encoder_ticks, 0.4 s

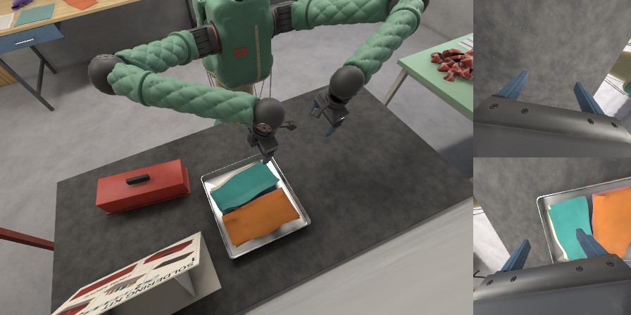R joints 120 43 -112 99 118 -94 -41, 754 -228 167, -18 -3 -98, 98 4 -18, 91. L joints 113 29 -101 96 119 -91 -23, 743 25 166, -17 -1 -99, -98 -4 17, 91. Torso joints 452. Base. Camera 1146 -420 805, -52 14 -84, 38 92 -8
3415,2538,772,3175,3390,982,1578,91,3330,2373,896,3143,3396,1012,1792,91,452,0,0,2048

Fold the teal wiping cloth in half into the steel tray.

3441,2534,787,3266,3369,1048,1685,105,3365,2472,890,3258,3343,1026,1792,104,452,0,0,2048
